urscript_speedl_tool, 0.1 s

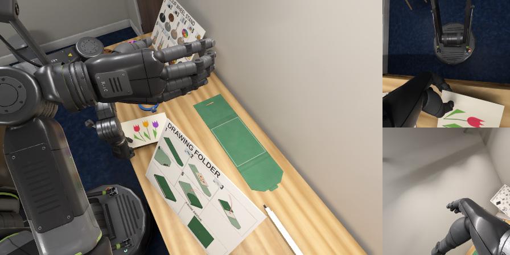R -30 225 302, 51 25 82, 85 -24 -46, 96, tips 15 -12 123, 21 106 124, 4 106 125, -13 107 122, -28 104 102. L -283 852 471, 26 74 62, 29 -67 69, 16, tips 15 -28 124, 24 -58 126, 6 -61 126, -10 -40 66, -21 -39 60. Base. Camera 885, -2 84 55, 100 2 0

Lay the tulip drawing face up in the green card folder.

speedl(in_tool([0.000, 0.000, 0.000, 0.00, 0.00, 0.00]), a=5) # right
rq_move(0) # right
set_thumb([0.000, 0.000, 0.000]) # right
set_index([0.000, 0.000, 0.000]) # right
set_middle([0.000, 0.000, 0.000]) # right
set_ring([0.000, 0.000, 0.000]) # right
set_little([0.000, 0.000, 0.000]) # right
speedl(in_tool([0.000, 0.000, 0.000, 0.00, 0.00, 0.00]), a=5) # left
rq_move(235) # left
set_thumb([0.000, -0.011, 0.000]) # left
set_index([0.005, 0.018, -0.004]) # left
set_middle([0.000, 0.016, 0.000]) # left
set_ring([0.000, 0.000, 0.000]) # left
set_little([0.000, 0.000, 0.000]) # left
set_base([0.000, 0.000, 0.00])
